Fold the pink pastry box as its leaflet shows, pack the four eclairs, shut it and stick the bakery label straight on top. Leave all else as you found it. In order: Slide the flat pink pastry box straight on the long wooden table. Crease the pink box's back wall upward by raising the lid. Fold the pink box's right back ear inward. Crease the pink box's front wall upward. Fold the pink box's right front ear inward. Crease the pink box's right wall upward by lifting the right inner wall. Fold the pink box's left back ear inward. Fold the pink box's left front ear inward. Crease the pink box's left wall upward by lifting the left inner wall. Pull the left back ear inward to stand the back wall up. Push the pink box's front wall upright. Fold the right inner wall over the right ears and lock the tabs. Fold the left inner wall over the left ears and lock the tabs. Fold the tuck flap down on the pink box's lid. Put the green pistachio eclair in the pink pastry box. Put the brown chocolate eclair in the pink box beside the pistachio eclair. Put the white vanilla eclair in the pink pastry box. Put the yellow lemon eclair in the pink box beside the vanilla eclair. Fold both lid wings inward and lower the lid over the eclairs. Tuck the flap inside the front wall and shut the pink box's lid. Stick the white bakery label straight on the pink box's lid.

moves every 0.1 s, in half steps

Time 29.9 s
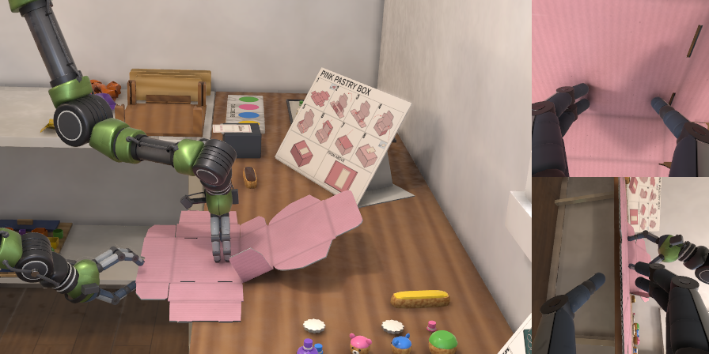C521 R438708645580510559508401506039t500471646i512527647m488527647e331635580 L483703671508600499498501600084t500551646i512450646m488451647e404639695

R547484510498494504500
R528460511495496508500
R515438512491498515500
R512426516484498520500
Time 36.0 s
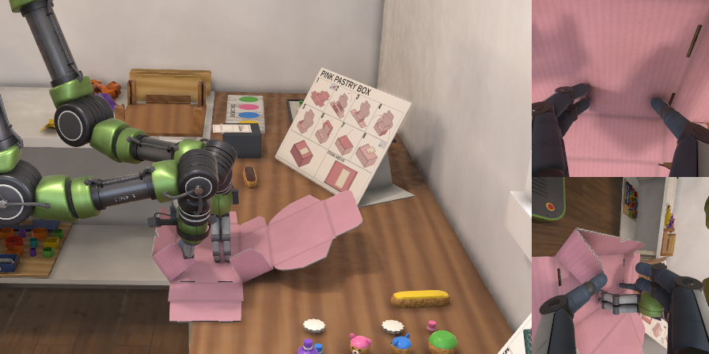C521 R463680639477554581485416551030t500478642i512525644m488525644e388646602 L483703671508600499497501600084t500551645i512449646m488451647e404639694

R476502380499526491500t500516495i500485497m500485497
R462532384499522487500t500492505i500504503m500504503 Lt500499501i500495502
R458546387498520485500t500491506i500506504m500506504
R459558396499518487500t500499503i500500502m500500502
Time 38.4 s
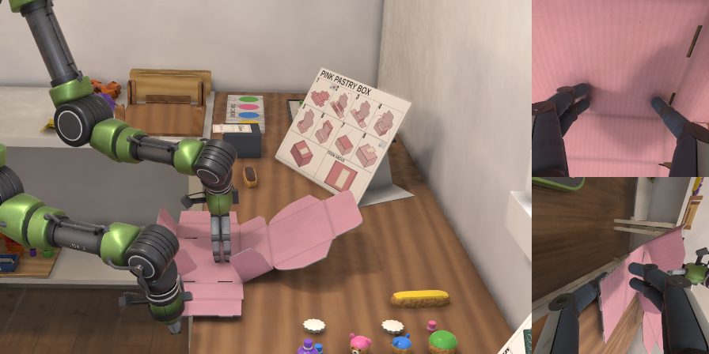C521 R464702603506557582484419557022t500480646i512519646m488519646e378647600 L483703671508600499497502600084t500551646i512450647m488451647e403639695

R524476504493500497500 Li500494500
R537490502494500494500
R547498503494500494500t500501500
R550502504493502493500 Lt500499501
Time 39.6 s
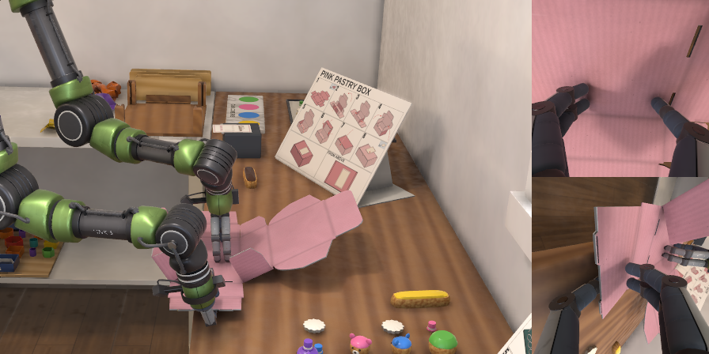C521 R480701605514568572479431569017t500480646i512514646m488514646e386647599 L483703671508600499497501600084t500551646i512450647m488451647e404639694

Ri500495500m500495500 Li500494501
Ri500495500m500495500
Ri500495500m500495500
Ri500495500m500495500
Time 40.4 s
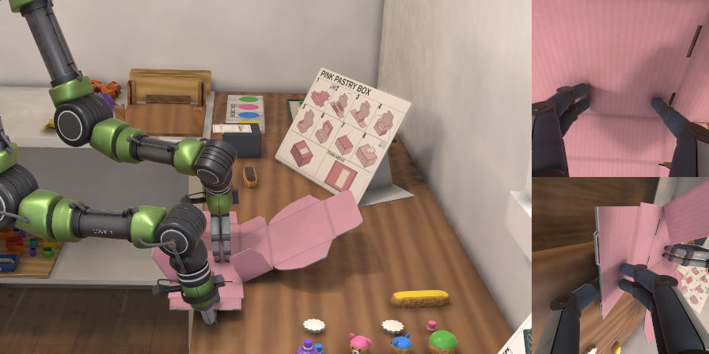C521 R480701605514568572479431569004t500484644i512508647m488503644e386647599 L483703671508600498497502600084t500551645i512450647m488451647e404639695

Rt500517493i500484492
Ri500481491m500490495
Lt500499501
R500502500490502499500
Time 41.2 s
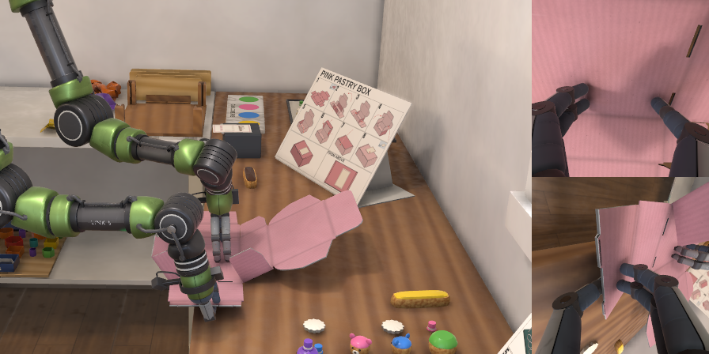C521 R480701605518578561481442579001t500486644i512508647m488501644e383647600 L483703671508600498497502600084t500551645i512450647m488451647e404639695

R498498508452514488500t500516493i500483492
R498496511451514486500t500518491i500483492
R498496511451516484500
R498496511450516482500
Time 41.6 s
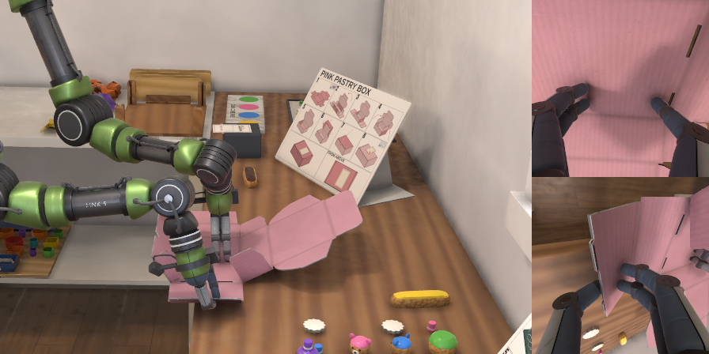C521 R480699607526588539484464592002t500486644i512509646m488502644e377647602 L483703672508600499497502600083t500550645i512449647m488451647e404639694

R498496511450518482500 Lt500500501
R498494515453518482500 Li500495501
R499492520457518485500
R498490530468512487500 Li500496501
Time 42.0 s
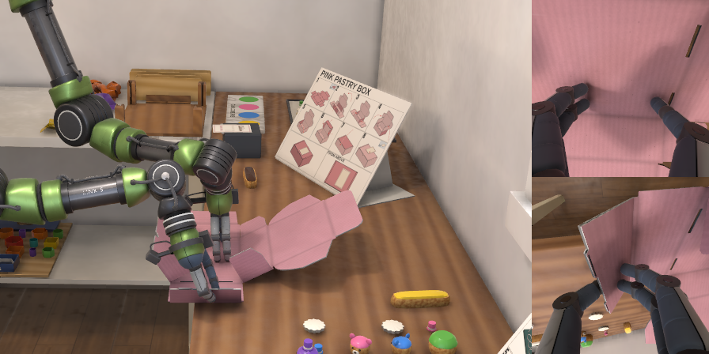C521 R480698609536592514491488599002t500486644i512508646m488502644e374648602 L483703672508600499497502600083t500550646i512449647m488451647e404639694

R498488542482506490500
R496494553497500495500 Lt500501501
R496504560504498500500i500487494
R497512554507496500500t500515493i500489495
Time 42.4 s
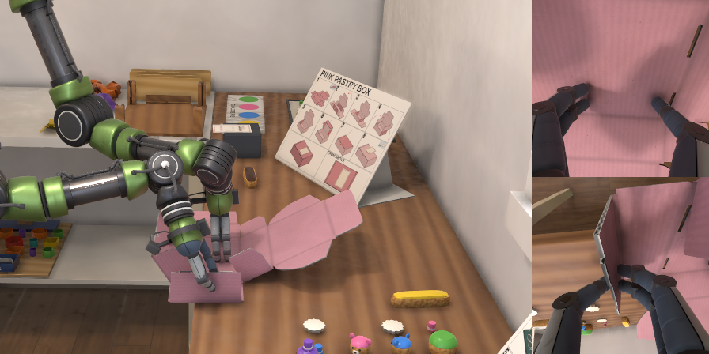C521 R480696615540591508493495600000t500488643i512503644m488502644e374648602 L483703671508600499497501600084t500552646i512451647m488451647e404639694

R496514538i500491496m500488494 Lt500499500i500495500
R499500520i500492496m500485492 Li500494500
R499478510t500513495m500482491
R499458510504500500500
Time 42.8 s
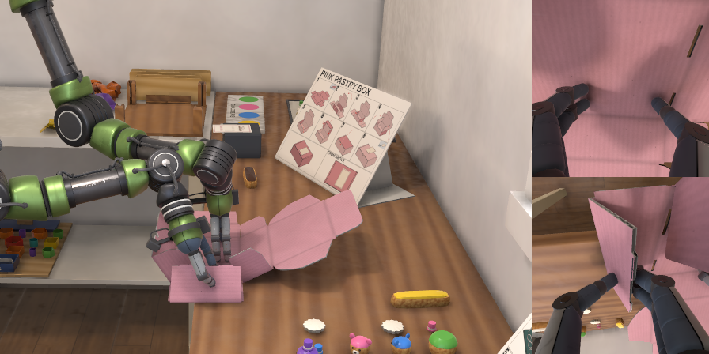C521 R479696620540591510492493599000t500489642i512502645m488505646e375648603 L483703671508600499497501600084t500552645i512450646m488451647e404639694

R499446520507498496500
R497444528512496492500
R498448537513494491500
R496452543517492489500t500513495m500481489 Lt500499501i500494502
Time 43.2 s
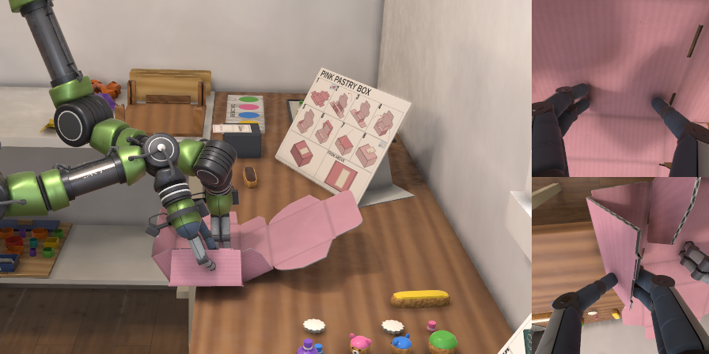C521 R479687623543589514490489599000t500488642i512502645m488506646e374648602 L483703671508600499497501600084t500552645i512450646m488451647e404639694

R496458550519490488500
R497468547519492488500i500493496m500479487
R499484536515494493500 Lt500498501
hold
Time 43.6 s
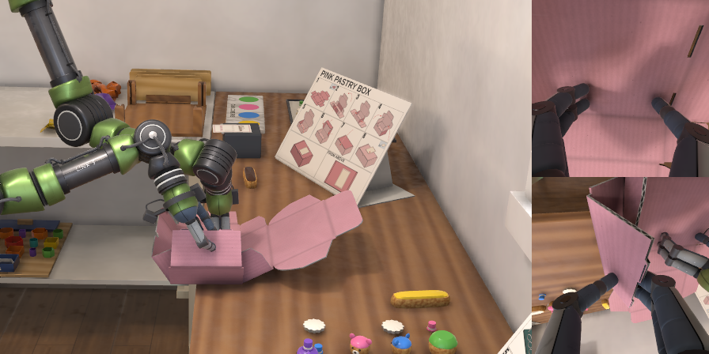C521 R479680629548585522485483597000t500489642i512503645m488507647e372647602 L483703671508600498497502600084t500552645i512451647m488451647e404639695

hold
Rt500511496m500477486
hold
R502510503503500501500t500508497i500494497m500483490
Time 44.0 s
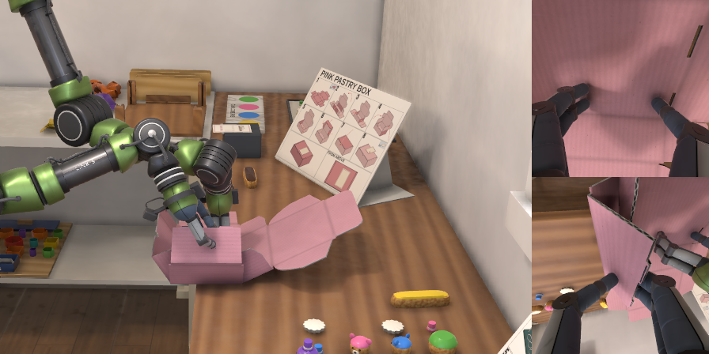C521 R479680629548585523485482597000t500489642i512503645m488507647e372648602 L483703671508600499497502600084t500551646i512450647m488451647e404639695

R504512488498502504500t500503499i500498499m500494497 Lt500498501i500493501
R504516469493504507500t500499500i500501500m500501500
R506522451488508510500t500498500i500503500m500503500
R506528439483510511500t500497500i500504500m500504500 L492528503498498501500t500496500i500499501m500502500
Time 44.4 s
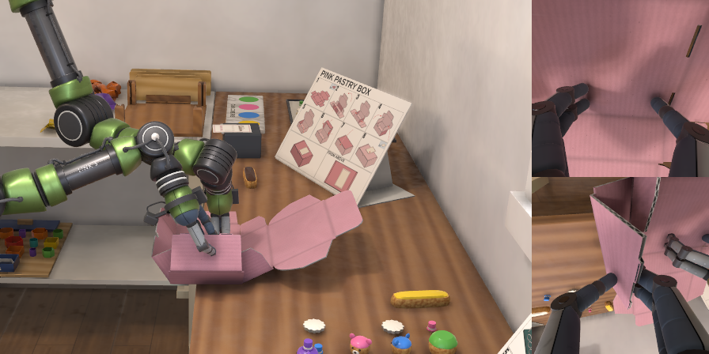C521 R479682624545587518488486598002t500487642i512505645m488508647e373648602 L483703672508600499497502600083t500551646i512449647m488451647e403640695

R506534435479512511500t500496501i500505500m500505500 L491520508489498498500t500493500i500505500m500505500
R505538437479510511500t500493502i500510501m500509500 L490510514479498492500t500485499i500512500m500512500
R501518454484508508500t500485503i500517501m500515500 L489504519469498489500t500475498i500520499m500518499
R498486471t500491502i500511501m500508499 L487500520462502489500t500473497i500520498m500519498
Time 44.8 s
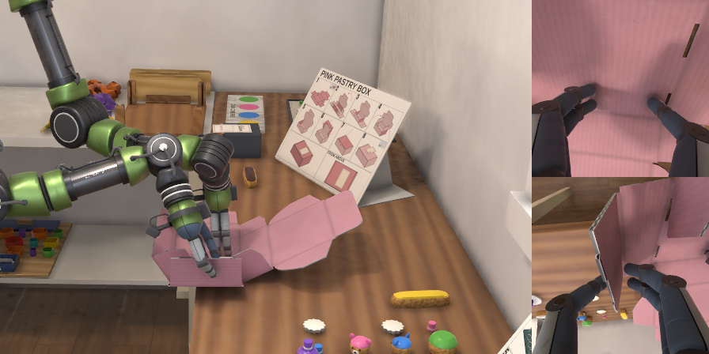C521 R480687615540591507493496600023t500477644i512516646m488519647e375648603 L483703674512599491497510599061t500541644i512463647m488464646e400641698

R491444487t500486502i500514501m500512500 L487500518459504488500t500475497i500516498m500515498
R491428494t500493501 L488498515463504490500t500508502i500492501m500492501
R492444498t500496501 Lt500520503i500488501m500487501
R494472499t500501500i500504500m500503500 Lt500526504i500487501
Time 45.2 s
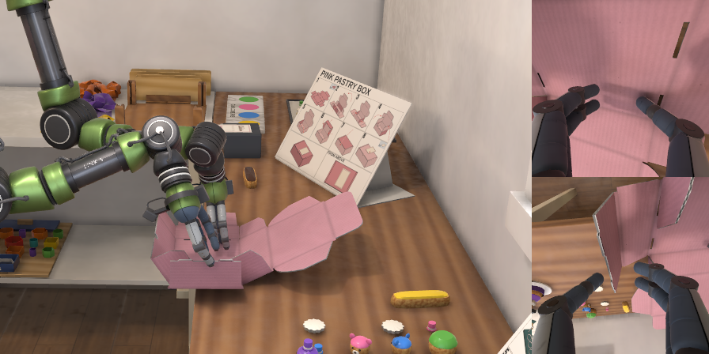C521 R479678613541591506494497600041t500469645i512526647m488527647e375648603 L482701675516595473500527596053t500533644i512462647m488462647e393644704

Lt500523502
Rt500502500 Lt500521501
Lt500521500
R499500503 L499500503500500500500t500521500
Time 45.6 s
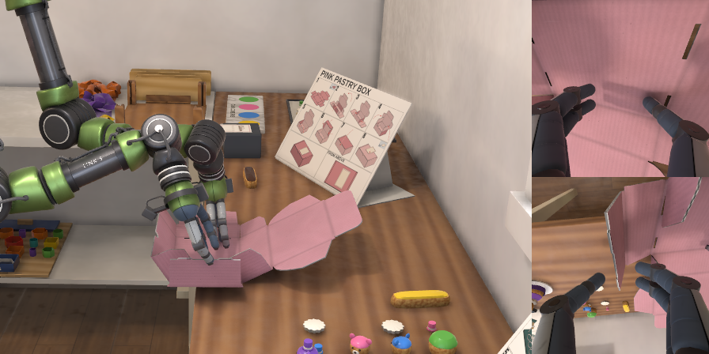C521 R478677613540591506494497600040t500471645i512528647m488528647e375647603 L482700675517595473500527596065t500540645i512459647m488459646e392644704

hold
Lt500517499
hold
Lt500507499
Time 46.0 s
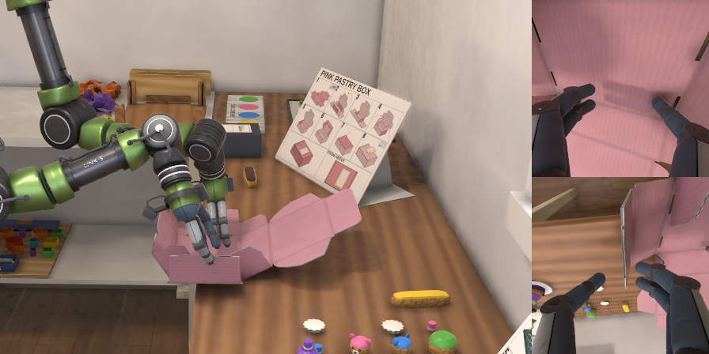C521 R479677613540591506494497600040t500471645i512528647m488528647e375648603 L482700675517595474500527596077t500553645i512458647m488459646e392644704

Lt500504500
Lt500501500
Lt500499500
R498498501 Lt500498500
R497492499 L492514503494500502500t500496500
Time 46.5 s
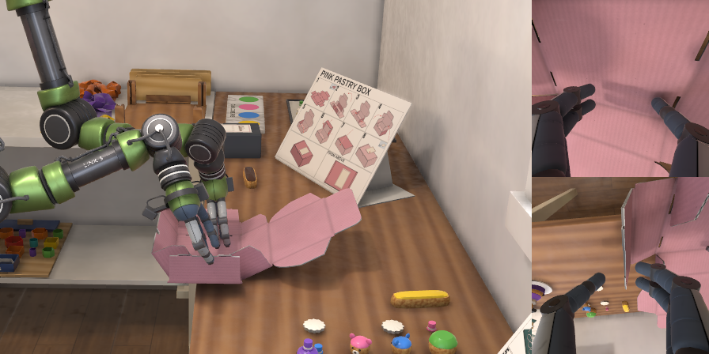C521 R479677613540591506494497600040t500471645i512528647m488528647e375648603 L482700675517595474500526596076t500551645i512458647m488459646e392644704

R498484501t500497500i500503500m500503500 L490522506488502500500t500498500i500502500m500502500
R502478532499498503500t500488500i500512500m500512500 L486522511482502497500t500494500
R507474574500498507500t500485500i500515500m500515500 L485518514472504494500t500491501i500505500m500505500
R510474608500498512500t500488500i500512500 L485516517465506494500
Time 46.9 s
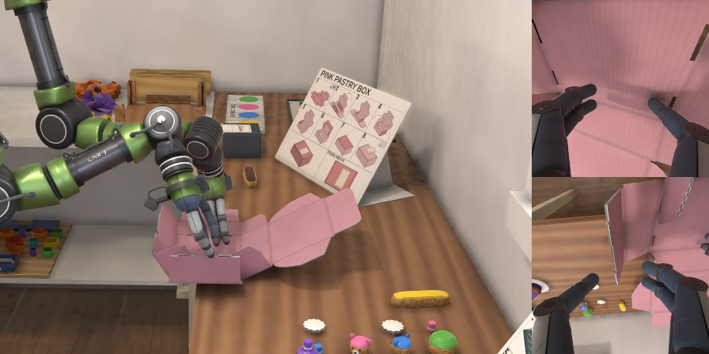C521 R479674619539592506493497600062t500460646i512539647m488539647e378647604 L482700677520592467502533594067t500545644i512461647m488461646e390645706

R513478625501500513500 L486514519461508492500t500493501i500505500m500505500
R513492627501500516500 L485516517459508491500t500494501i500505500m500504500
R514510626500500519500 L485516514460508490500t500495501
R513528617499500520500 L487514506468506494500t500499501i500501500m500501500
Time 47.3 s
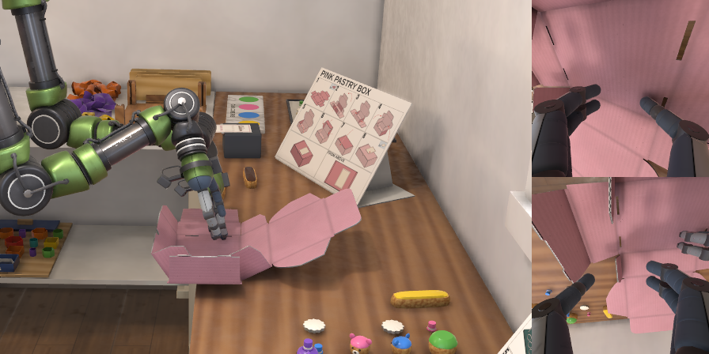C521 R481673640530595505494496600069t500456645i512543647m488543647e390645612 L481700681523583450509549586051t500534644i512466647m488465646e383647710

R513544606497500521500 Lt500495500i500506499m500506499
R511570573496500519500 L491512496t500502502i500501500m500501500
R507598541497500518500 L492512495494500502500t500504502
R502618515498500515500 Lt500507503
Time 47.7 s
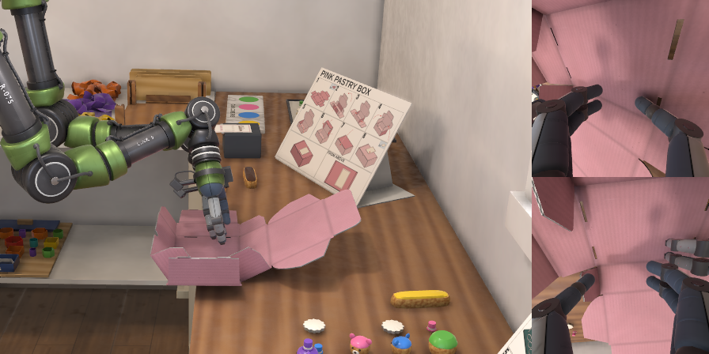C521 R483685651520598503494498600069t500456645i512543647m488543647e399642620 L481700681523580445510554583044t500528643i512468646m488467646e381647711

R499624503500500512500 L494508494t500509503i500498500
R499608498500500507500 Lt500510503i500499500
R498582497 Lt500511503
R499556498 Lt500512503
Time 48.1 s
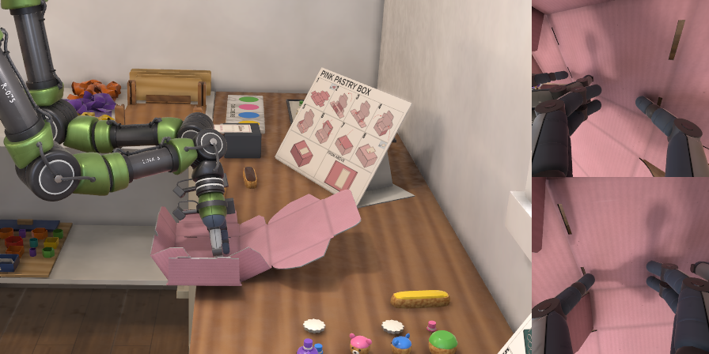C521 R483702651516599503495498600069t500456645i512543647m488543647e401641620 L480700681524580445510554583045t500529645i512467646m488467646e380647711

R499536498 L494508499t500515502i500498500m500498500
R499522498 L495486515493502500500t500520502i500495500m500495500
L495462541486506497500t500521501
Ri500501501 L500448574479510492500t500521500
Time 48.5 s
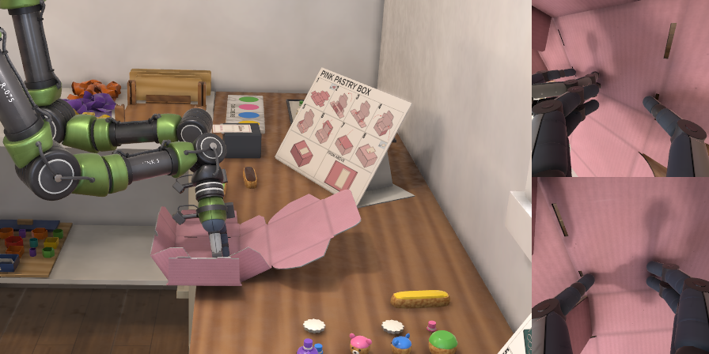C521 R483703651516599503494498600069t500456645i512543646m488543647e402641621 L480696684523578442512557581065t500545647i512463646m488463646e380647711

R499520498 L505446597470514486500
L506452610463516483500t500496499
Ri500501502 L507458612461518480500t500489499
Rt500501501 L520478599461518480500
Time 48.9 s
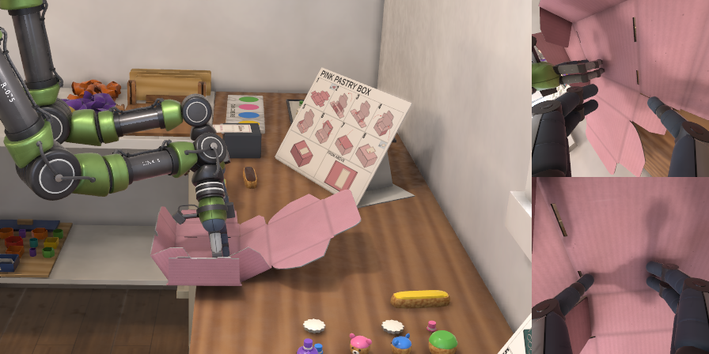C521 R483703652516599503495498600070t500455645i512542645m488543647e402641621 L481688700524562425524571567065t500544645i512462646m488462646e379647714

Ri500502502 L536500582462520482500t500493500
L550524563463522483500
Ri500503502 L561538551463524483500
L569550537467522486500
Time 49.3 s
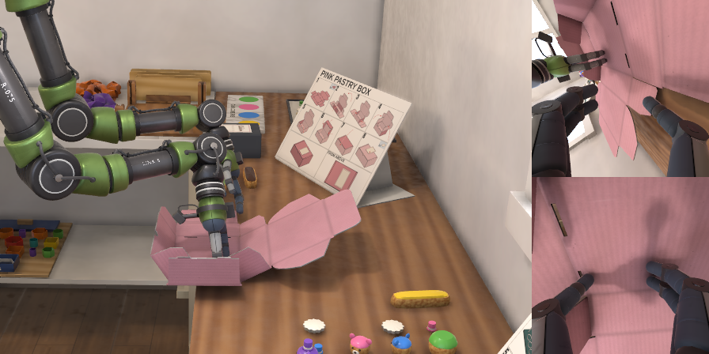C521 R483703652516599503494498600070t500455645i512542646m488543647e402641621 L488691710518543411539580546060t500539646i512462646m488462646e389645720

Ri500503503 L572556523474516488500
L555546512484510494500
Rt500502502i500504503
Rt500503501 L512512500
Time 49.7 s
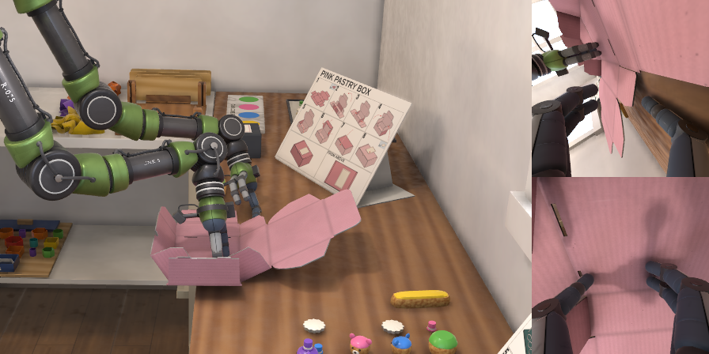C521 R483703652515599503494498600070t500455646i512541647m488543647e401641621 L497697713514533407544582536058t500537645i512462646m488462646e405640727

Ri500505502 L503506498502500499500
L501504497
Lt500503500
Ri500505501 Lt500504500
Ri500506501 L501504490
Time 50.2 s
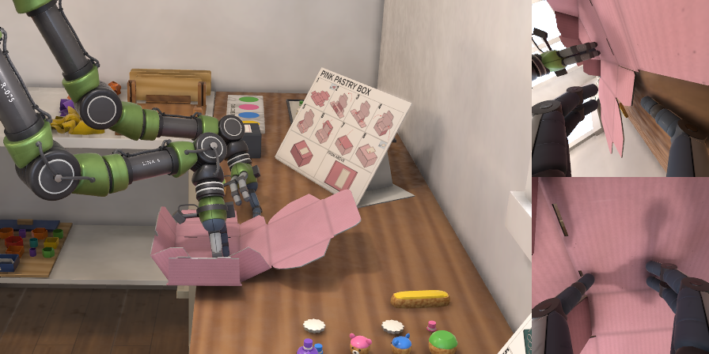C521 R483703652515599503494498600069t500456646i512542647m488543647e402641621 L497698713515533407545582536057t500537645i512462646m488462646e405640727

L503502475t500505500
L502502458t500505500
L502504447499502503500t500505500
Ri500506501 L496496450496498505500t500505500
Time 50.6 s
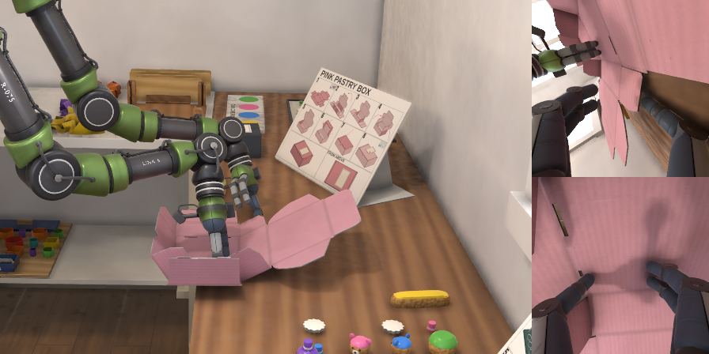C521 R483703652515599503494498600069t500456646i512542647m488543647e402641621 L497697707514534407545582536059t500538645i512462646m488462646e404640725

Rt500502500 L485480465491490513500
Ri500506501 L472464478487480520500
Ri500506501 L466456484489472524500t500501500
L469456482493468523500t500498500
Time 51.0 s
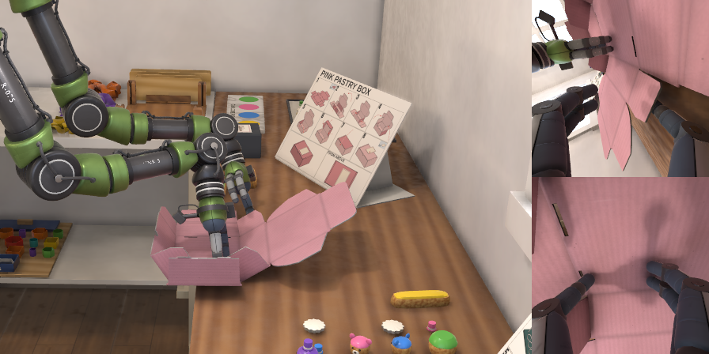C521 R483703652515599503494498600069t500456645i512543646m488543647e402641621 L494692704521530407533587536064t500543645i512462646m488462646e398643722

L473460477501466523500t500496500
L481464470505464523500
Ri500507502 L487468461509464525500t500496500
L494472457512464526500t500496500
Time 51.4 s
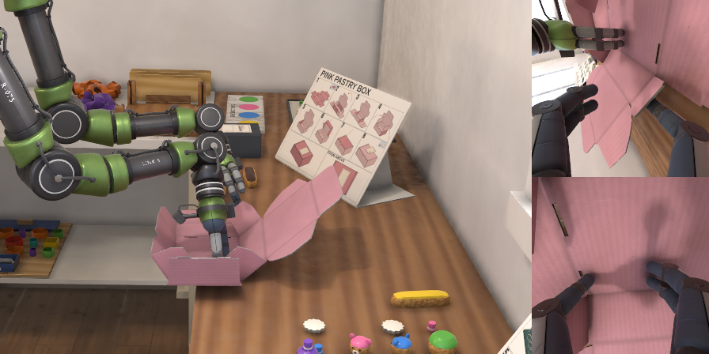C521 R483703652515599503494498600069t500456645i512543646m488543647e402641621 L491687699535537414513589543062t500541645i512462646m488462646e387646717

L499476451512466526500t500496500
L506482446509466525500t500496500
L512488440507466526500
L520496435505468526500
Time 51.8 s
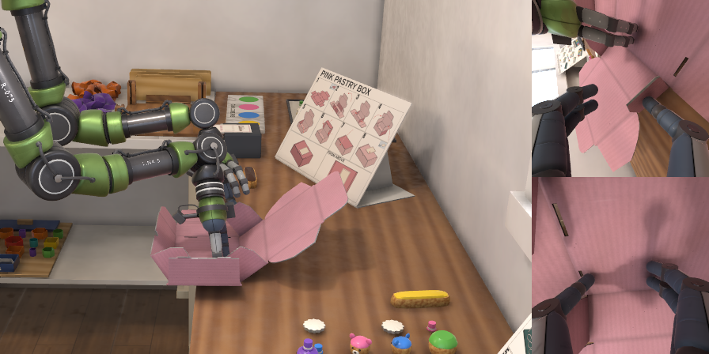C521 R483703652515599503494498600069t500456645i512542647m488543647e402641621 L491684691544547424492587549060t500539645i512462646m488462646e383647714

L530506431502472525500
L537518431501476523500
L540532436501480521500
Ri500508501 L536536449501486513500
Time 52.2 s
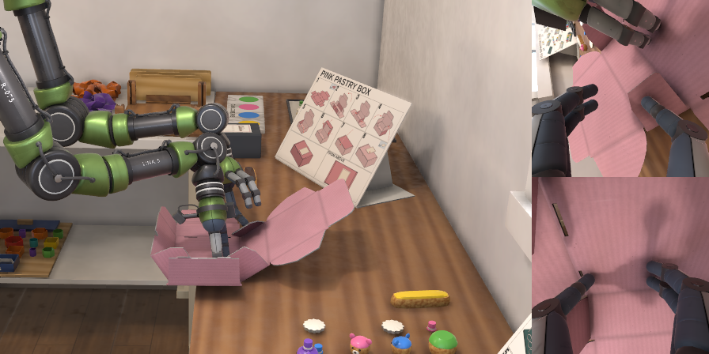C521 R483703652515599503494498600069t500456645i512543647m488543647e402641621 L497687680547554430474584548058t500537645i512462646m488462646e388646712

L524526468501492509500
L512514485t500500501
Lt500501501
hold
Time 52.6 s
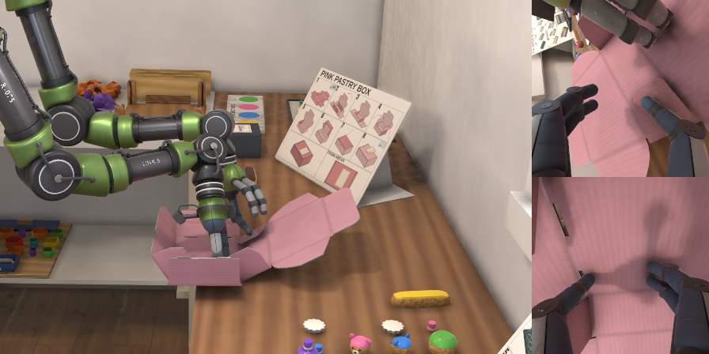C521 R483703651515599503494498600069t500456645i512543646m488543647e402641621 L499689678548555432471583547057t500537646i512462646m488462646e392645711

Rt500501501 Lt500502500
L495488508497500499500t500503500
L482462524494496499500
L468436539490494499500
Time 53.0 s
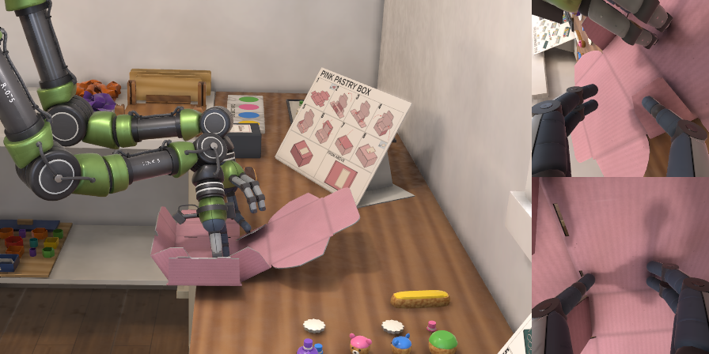C521 R483703651515599503494498600069t500457646i512543646m488543647e402641621 L498686679549554431471584545060t500539646i512462646m488462646e391645712

Rt500500501 L459418550487492499500
L445422554487500499500t500501499
L421444555489516498500t500500499
L399466558493532497500
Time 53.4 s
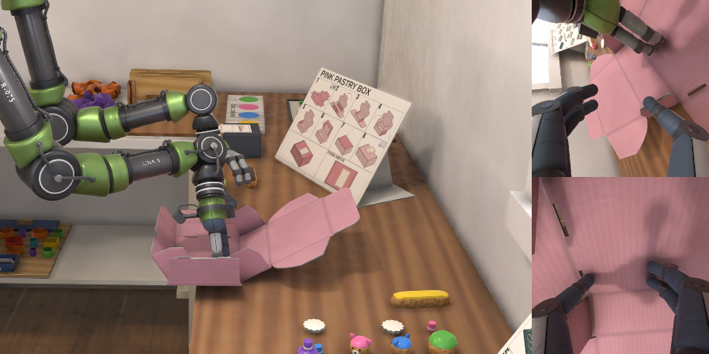C521 R483703651515599503494498600069t500456646i512543646m488543647e402641621 L488675688548549427472587541060t500540645i512462646m488462646e383647713

L385480557493542497500
L379488556495546496500
L378492554493548497500
L379500549492548498500
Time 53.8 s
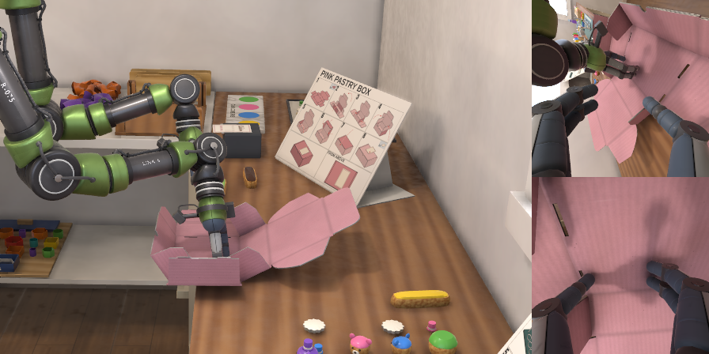C521 R483703652516599503494498600069t500456646i512543646m488543647e402641621 L468673697529546416484589543060t500539645i512462646m488462646e374647713

Rt500499500 L381512541489548498500
Rt500499500 L381524533486548497500
L382530528485546498500
Ri500509502 L400540521485540498500
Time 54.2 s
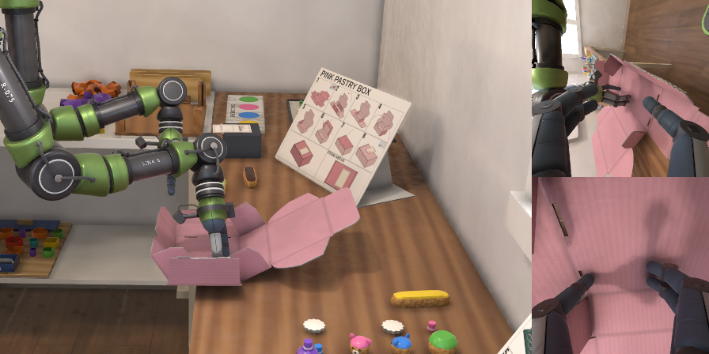C521 R483703652515599503494498600069t500456645i512542646m488543647e402641621 L448676703508539408497592539060t500539645i512462646m488462646e368648712

L434556512486526500500
L467570504486514500500
L488582500488506500500
Ri500510501 L504580500490498499500
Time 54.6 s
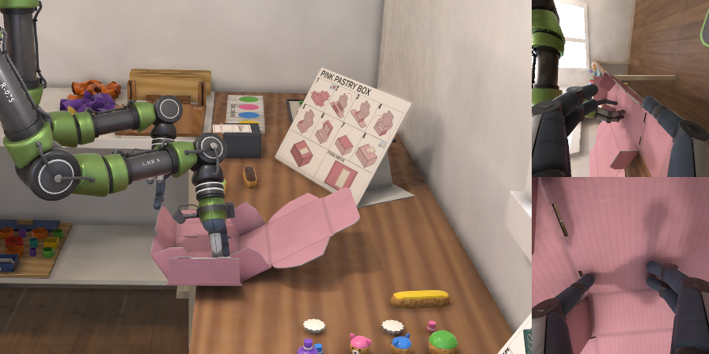C521 R483703652516599503494497600069t500456645i512542647m488543647e402641621 L442686703499532405500595532060t500539645i512462646m488462646e366647711

L524570497494490502500
Rt500501500 L534550495498484501500
Rt500501500 L530530495
Rt500500501
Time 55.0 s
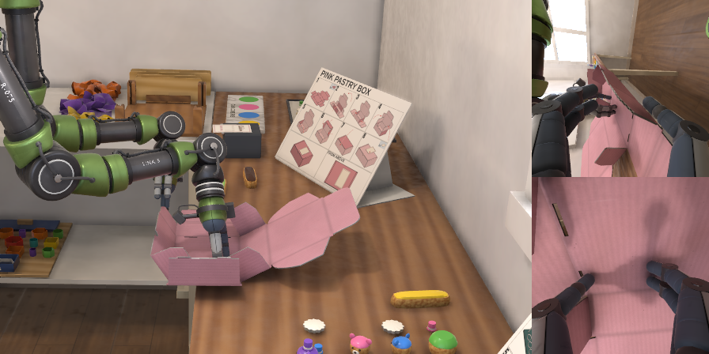C521 R483703651515599504494497600069t500456645i512543647m488543647e401641620 L446694703505530405498595530060t500539645i512462646m488462646e368648712

Rt500500501i500510501
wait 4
Ri500510501
Rt500499500 L504502500
hold
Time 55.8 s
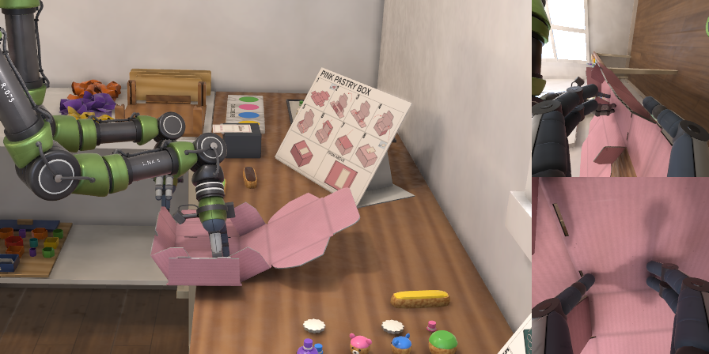C521 R483703651516599503494498600069t500456646i512543647m488543647e402641621 L446694703506530405498595530060t500539645i512462646m488462646e368648712

hold
Ri500511501
hold
hold
R499524498 L526486495504508500500
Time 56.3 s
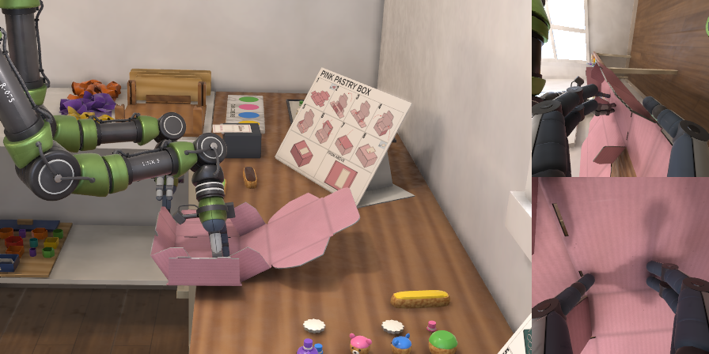C521 R483703651515599503494497600069t500456645i512543647m488543647e402641621 L447694703506530405498595530060t500539645i512462646m488462646e369648712

R499526498 L550472489509514499500
L571464481516520499500
Rt500499501 L577464468519522500500
L569470451521526499500
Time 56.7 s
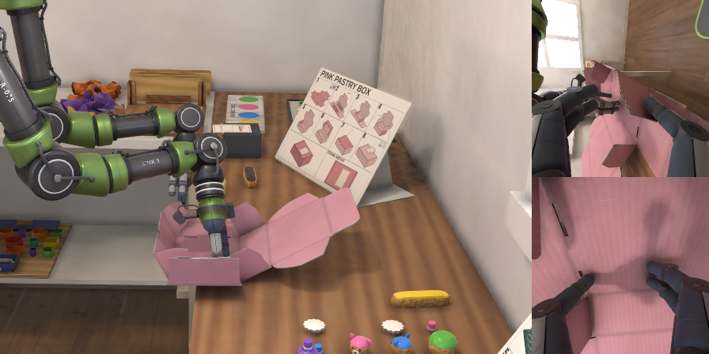C521 R483703652516599503494497600069t500456645i512543646m488543647e402641621 L456689700496538408502593538061t500540645i512462646m488462646e377647715

L559476436521528499500
L539482423521528496500t500499501
L520488416521528496500t500498501
L495494415518528495500
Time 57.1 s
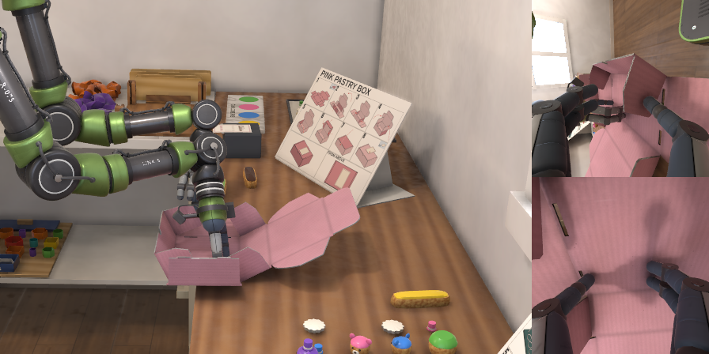C521 R483703652515599503494498600069t500456645i512543646m488543647e402641621 L462687688483549414510587548061t500540646i512462646m488462646e385646715

Ri500512501 L478502417517526496500
L461512425514522496500t500498500
L452520436511518498500
L461516458506512498500
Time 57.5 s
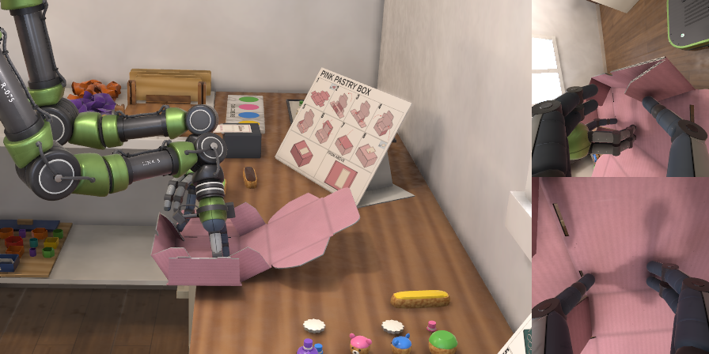C521 R483703651515599503494498600069t500456645i512543646m488543647e402641621 L456689676474556421518583553060t500539646i512462646m488462646e382647712

Rt500498501
L493504493
Lt500499499
L502502499500500500500
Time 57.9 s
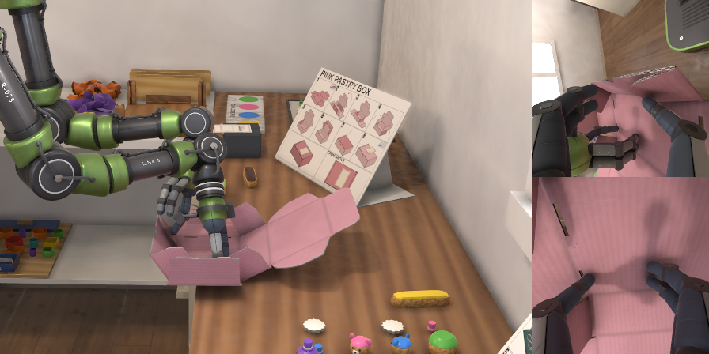C521 R483703651515599503494498600069t500456646i512543646m488543647e402641621 L454689675472556422519583553059t500538646i512462646m488462646e380647712

L504500502500498500500t500495499i500504500m500504500
L520486520497492502500t500496500i500503500m500503500
L537470543494484502500t500491499i500507499m500507499
L546456561492478503500t500484497i500513498m500513498
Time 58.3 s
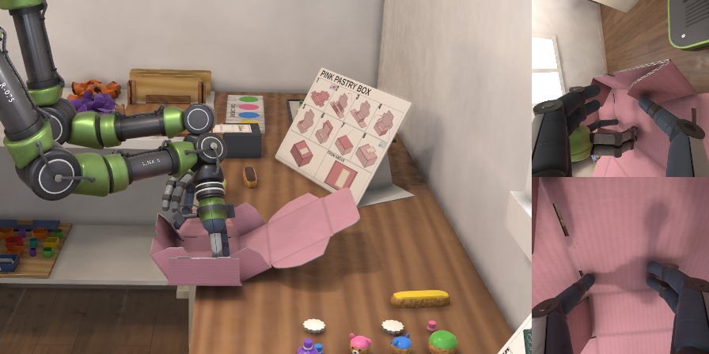C521 R483703651516599503494498600069t500457646i512543646m488543647e402641621 L457687678476555420516584552048t500532645i512467646m488467646e381647712

Rt500497501 L544452572492476503500t500477493i500518496m500518496
L526452581494476502500t500479493i500518496m500518496
L507458588496476500500t500484495i500515497m500515497
Rt500497500 L483482596500476496500t500490498i500512498m500511498
